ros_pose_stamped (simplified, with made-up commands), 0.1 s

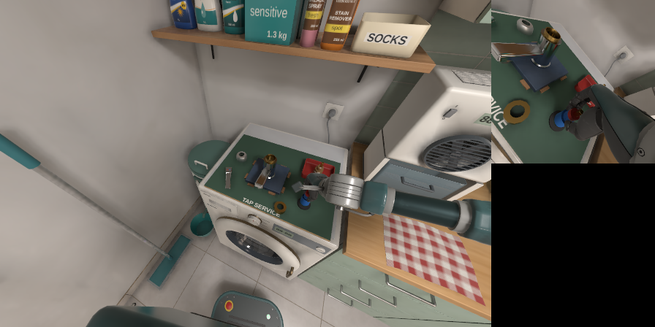R 486 -151 72, 0 -1 -100, 100 9 0, 16, tips 15 30 124, 24 62 126, 7 62 125, -10 42 57, -22 41 52. Base. Head 12 48. Camera 130 11 602, 65 14 -75, 20 -98 0
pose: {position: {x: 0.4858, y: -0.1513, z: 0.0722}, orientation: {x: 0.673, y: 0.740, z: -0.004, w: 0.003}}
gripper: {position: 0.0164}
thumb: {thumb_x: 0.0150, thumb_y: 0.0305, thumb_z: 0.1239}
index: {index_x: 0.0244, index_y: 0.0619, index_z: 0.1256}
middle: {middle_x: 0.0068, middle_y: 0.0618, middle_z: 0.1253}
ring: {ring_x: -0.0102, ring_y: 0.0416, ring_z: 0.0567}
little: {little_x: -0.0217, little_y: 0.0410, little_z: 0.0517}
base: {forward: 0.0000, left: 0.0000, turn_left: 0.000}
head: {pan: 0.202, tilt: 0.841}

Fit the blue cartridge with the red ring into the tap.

pose: {position: {x: 0.4945, y: -0.1407, z: 0.0908}, orientation: {x: 0.673, y: 0.739, z: -0.004, w: 0.003}}
gripper: {position: 0.0014}
thumb: {thumb_x: 0.0187, thumb_y: 0.0574, thumb_z: 0.1130}
index: {index_x: 0.0209, index_y: 0.0463, index_z: 0.1197}
middle: {middle_x: 0.0058, middle_y: 0.0490, middle_z: 0.1189}
ring: {ring_x: -0.0105, ring_y: 0.0419, ring_z: 0.0564}
little: {little_x: -0.0217, little_y: 0.0420, little_z: 0.0507}
base: {forward: 0.0000, left: -0.0002, turn_left: 0.000}
